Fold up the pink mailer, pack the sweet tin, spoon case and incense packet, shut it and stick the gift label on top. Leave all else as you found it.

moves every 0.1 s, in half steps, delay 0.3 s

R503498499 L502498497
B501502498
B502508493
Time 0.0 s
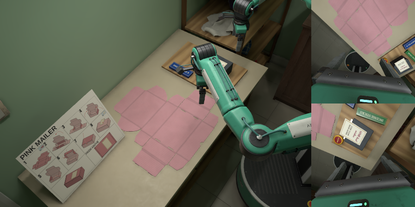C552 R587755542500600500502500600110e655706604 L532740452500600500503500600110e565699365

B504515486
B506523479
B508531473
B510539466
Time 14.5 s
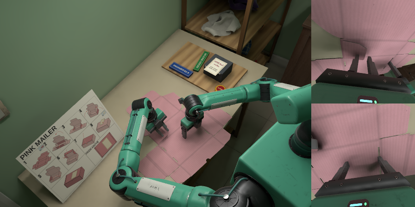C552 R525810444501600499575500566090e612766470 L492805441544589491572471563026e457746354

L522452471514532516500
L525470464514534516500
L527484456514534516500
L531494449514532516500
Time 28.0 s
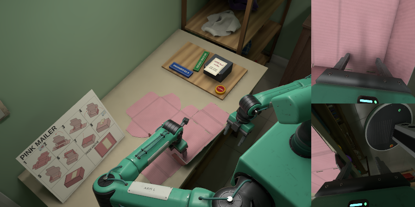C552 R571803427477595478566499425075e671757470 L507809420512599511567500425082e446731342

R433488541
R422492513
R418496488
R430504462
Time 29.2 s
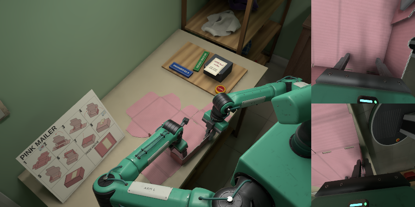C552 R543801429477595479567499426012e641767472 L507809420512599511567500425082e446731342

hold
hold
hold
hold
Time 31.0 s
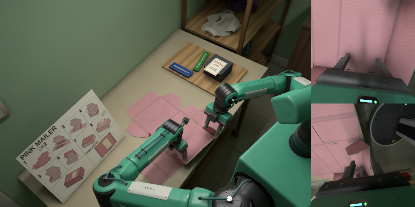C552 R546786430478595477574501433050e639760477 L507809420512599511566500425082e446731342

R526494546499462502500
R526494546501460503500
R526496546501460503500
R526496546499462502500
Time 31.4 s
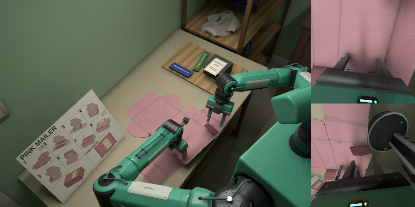C552 R550783439484594470590502457050e645754480 L507809420512599511566500425082e446731342

R522500544499462502500
R521506543501462503500
R518514539501462503500
R516522535501460503500
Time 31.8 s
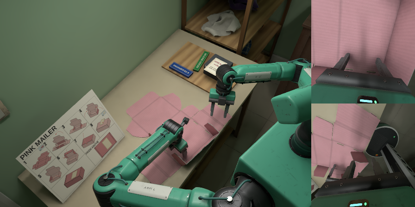C552 R556783449492594467599503484050e650749482 L507809420512599511566500425082e446731342

R513532532499460502500
R512538531499462502500
R510540530501462503500
R511542528501460503500
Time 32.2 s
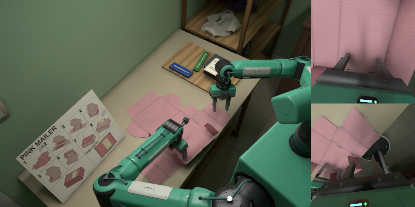C552 R560785458499594465599505513050e651746483 L507809420512599511566500425082e446731342

R511542528501462503500
R510542530501462503500
R510542530501462503500
R509538527501464503500
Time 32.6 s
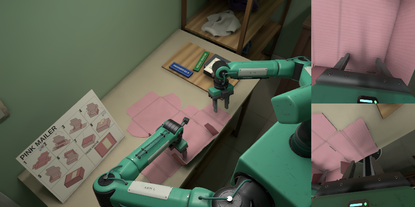C552 R562794464508593465591507540050e650747483 L507809420512599511566500425082e446731342

R507524516502476501500
R501508505
hold
hold
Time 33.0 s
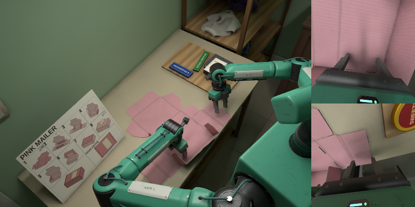C552 R564803470515594468577509564050e648748483 L507809420512599511566500425082e446731342

R500516500500498500500
R498530499500494500500
R497530498
R494516494
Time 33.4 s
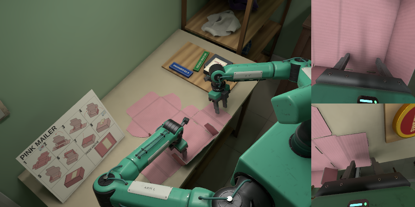C552 R565804471516594469574509567050e648748483 L507809420512599511566500425082e446731342

R490506489
R486502484
R486500484
R488496485
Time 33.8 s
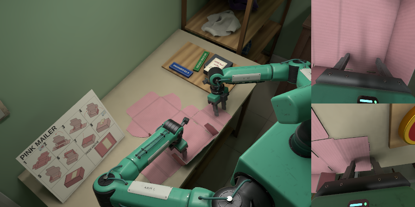C552 R564809471517594470572509569050e646750482 L507809420512599511566500425082e446731342

R488488485
R488480485
R486472484
R484466481496500502500
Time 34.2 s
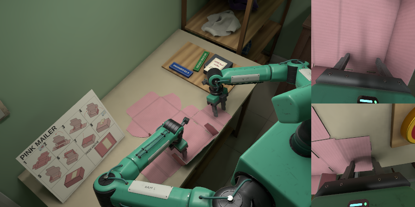C552 R563809470519594471573507569052e645750482 L507809420511599510566500425082e446731342

R479460478497500501500
R473458472499498502500
R464456464e468484511
R457458455498500503487e459480513
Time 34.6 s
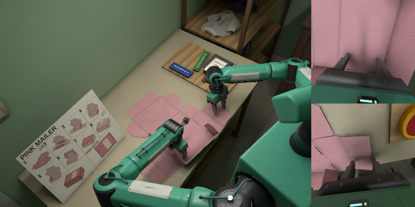C552 R563805470519594472573506569052e644749483 L507809420511599510566500425082e446731342

R450468448494500506500
R447478449490498508509
R467468482491498504500e472478511
R483454520491500499500e483452520
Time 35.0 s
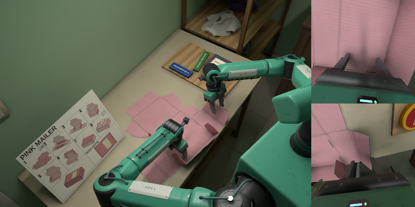C552 R558794465521594473573503569041e638744486 L507809420511599510566500425082e446731342

R474470550488500493500e464446520 L500518496
R453500558484498488500e432454512
R437514560483498485500e409464503
R437518557483498485500e403470494 L500520496
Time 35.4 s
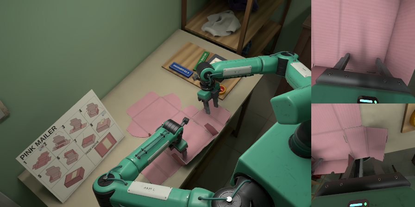C552 R550787461520593469572508569050e631740488 L507809420512599511566500425082e446731342

R441530551483498485500e393482484
R447544538482498484500e392504469
R464564509483498482500
R482574484486498484500
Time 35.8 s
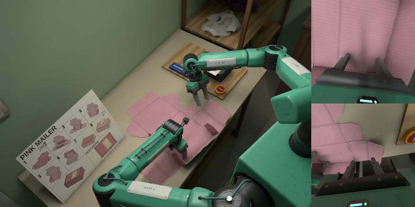C552 R539788474530586458572509569050e614732489 L507809420512599511566500425082e446731342

R495552481492498490500
hold
R501502498
hold
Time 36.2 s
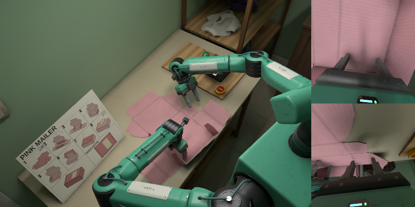C552 R531800477540575448572509568050e596736482 L507809420512599511566500425082e446731342

hold
hold
R499516502500498500500
R498530503
R496530500
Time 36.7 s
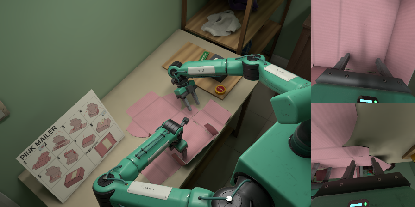C552 R531803476541574447572509569050e594737481 L507809420512599511566500425082e446731342

R495518497
R490506489
R487500487
R487498487
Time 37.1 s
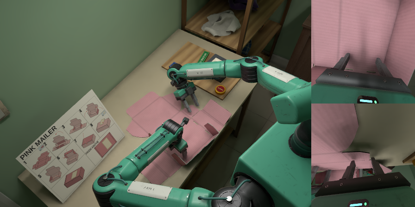C552 R530808477542574447572509569050e592739479 L507809420512599511566500425082e446731342

R488494485
R489486487
R491476485
R487466483499500502500 L503518499
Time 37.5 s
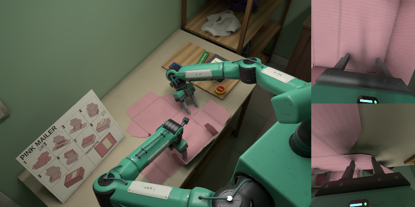C552 R529808476543574448572507569052e590740478 L507809420511599511566500425082e446731342

R483460478e490476505
R476454471497500501500e484466504
R467452461497502501490
R456458450496502502500
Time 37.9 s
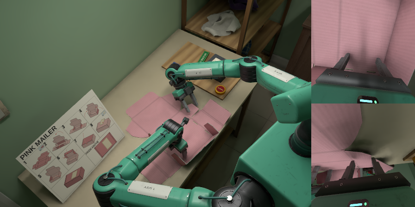C552 R529804476543575449571506570052e590738479 L507809420511599510567500426082e446731342

R447472442493500507475
R443508437485500517500
R447532444479502522500 L502520497
R459550456476502523500
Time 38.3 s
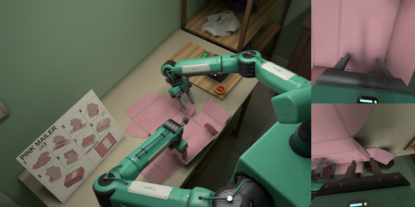C552 R523793471544574450572504570044e587731480 L507809420511599510567500426082e446731342

R469560467476500523500
R483544482486500515500 L502518497
R496512495497500505504
R509474508508500495500
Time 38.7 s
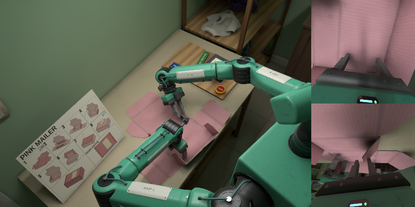C552 R512799459535573441570522568026e581737474 L507809420512599511567500426082e446732342

R521454520516500486503
R525458532519502481500
R527476540520502479503
R525492543520500479500
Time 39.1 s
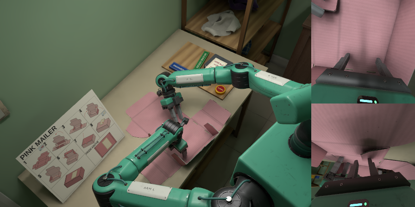C552 R510802458532571438569528567030e581739473 L507809420512599511567500426082e446731342

R524502545520498479500 L502520497
R521530534
R516554519505500496500
R512546507501500498500
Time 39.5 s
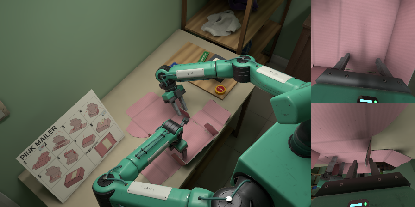C552 R516797466541574448572509569036e581733475 L507809420512599511567500426082e446731342

hold
hold
R501498498500500500464
hold
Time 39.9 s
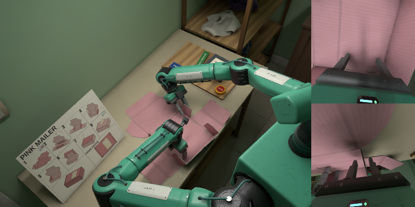C552 R519805471546574452572500570036e579736473 L507809420512599511567500426082e446731342

hold
hold
hold
hold
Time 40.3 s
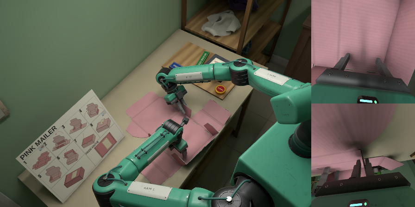C552 R519805471547574452572500570003e579736473 L507809420512599511567500426082e446731342

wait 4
R501496498512498512500
R505492496523498524500
R506490494527500528500
R506490494527500528500
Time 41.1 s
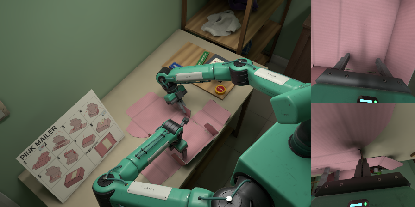C552 R519804471546575452572500569002e579736473 L507809420512599511567500426082e446731342

R506490494528498527500
R507490493528498527500
R509490494527500526500e550476526
R510492492527500528500
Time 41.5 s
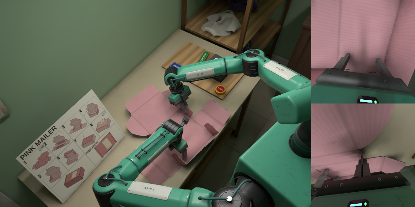C552 R520802469530590469572500569002e592732482 L507809420512599511567500426082e446731342

R510492492528498527500
R510494492528498527500
R510494492527500526500
R510496492527500526500 L502514497
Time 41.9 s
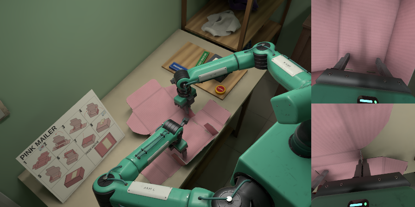C552 R522801467511599488572500569002e604727488 L507809420512599511567500426082e446731342

R510498492527500526500 L504484498496500502500
R511498490527500526500 L505450496495498504500
R513500489529500525500 L505420499494496506500
R515502488528500527500 L504412493493494507528e495448520
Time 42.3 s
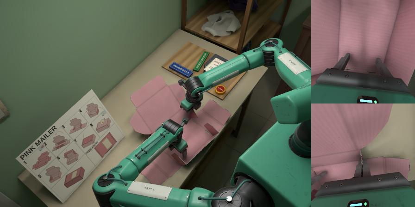C552 R524800465492599508572501570002e613725491 L507809420511599511567500426082e446731342

R512502488528500527500 L493420484492494509500
R512504488529500525500 L479432473492494509500
R511506490529500525500 L461458457490494508500
R511506490527500526500 L451482446491496506500
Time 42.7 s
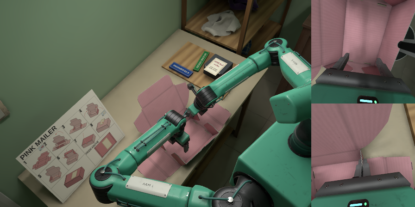C552 R526800464475594525572501569002e619726492 L507796419507600507569500427086e445724345

R507506493517500515500 L465498462495498504500
R503504495 L488500485
R501502498500500500500
hold
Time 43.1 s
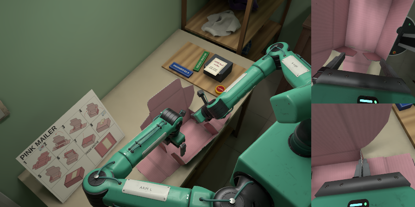C552 R528800462457579543572501570002e623731491 L499786410501600501572500430110e442717339

hold
hold
L502498497
hold
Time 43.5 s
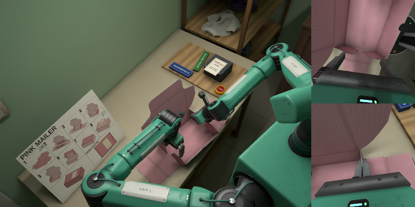C552 R528800461457579544572500570002e623732490 L498786410501600500572500431110e442717337

hold
L503498499
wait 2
L498510503499500502500
L498520508499502502500
L499526506
L499526502500500500493
